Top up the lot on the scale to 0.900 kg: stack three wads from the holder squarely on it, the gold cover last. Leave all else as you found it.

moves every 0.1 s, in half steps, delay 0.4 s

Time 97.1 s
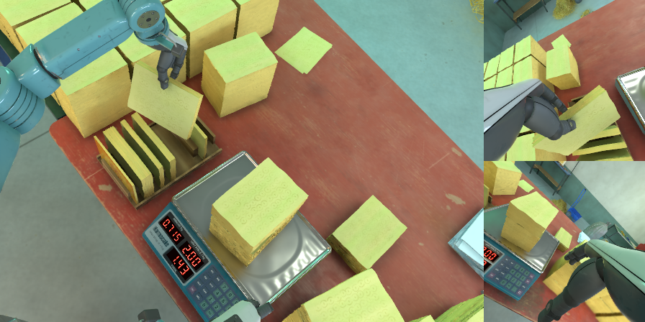C563 R522692272500600500583500556096t515488623i521606624m504606625e550643202 L485688393488589455463454419004t516465624i515438625m507455563e425659357

L533492429444448502500e495508503
L548502432445448495500
L559510433447450490500
L565516437447448485500
L571520438450448482500
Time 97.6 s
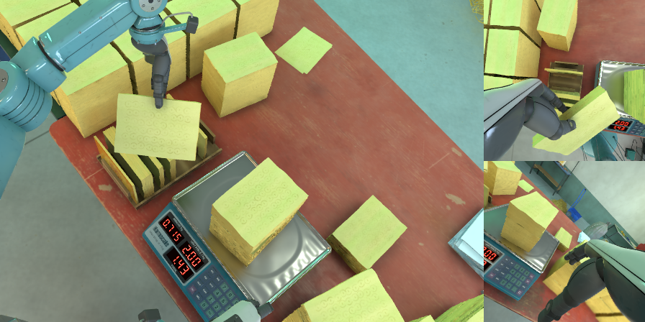C563 R522692272500600500583500556096t515488623i521606624m504606625e550643202 L486682374511556418502417444004t515465624i515438625m507455563e427656356

L571526443460448481500
L569530450470450483500
L565532459482458489500e469524499
L560532468492466493500
L551530476497478497500
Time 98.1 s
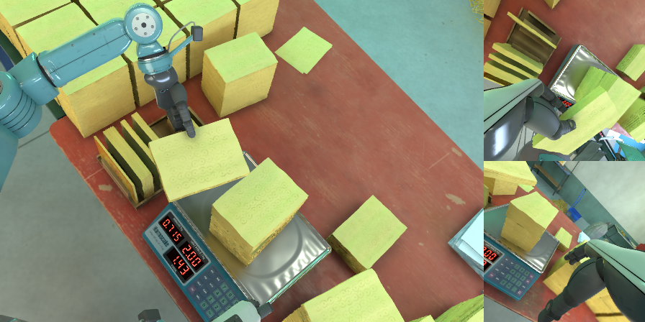C563 R522692272500600500583500556096t515488623i521606624m504606625e550643202 L505684357554513417506401489004t515465624i515438625m507455563e417669358

L541526483497488499500
L531516490499494498500
L520510495
hold
L502502499
